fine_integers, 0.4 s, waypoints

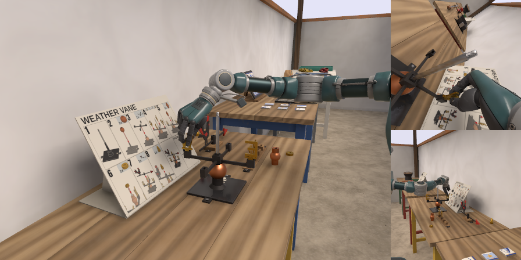R 613 221 152, 34 15 -93, -20 98 9, 4, tips 14 36 125, 24 53 127, 6 57 125, -10 43 56, -22 42 51. Base. Camera -1 791 429, 68 -67 -28, -71 -71 -2
61348,22128,15213,-2550,27629,1731,380,1390,3613,12531,2439,5320,12659,612,5666,12515,-990,4274,5612,-2203,4214,5057,0,0,0

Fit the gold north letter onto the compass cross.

61354,22134,15205,-2551,27630,1732,2822,1532,2565,12435,2383,6805,12632,610,6923,12514,-990,4075,6213,-2104,3973,5700,5,2,-1
